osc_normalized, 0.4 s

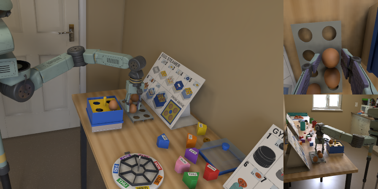R 744 -185 48, 0 0 -100, -97 26 0, 50. Base. Camera 78 -1104 716, 55 70 -46, 82 -57 11

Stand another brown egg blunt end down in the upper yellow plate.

[-0.001, 0.000, -0.002, 0.000, 0.000, 0.000, 0.33, 0.000, 0.000, 0.000]
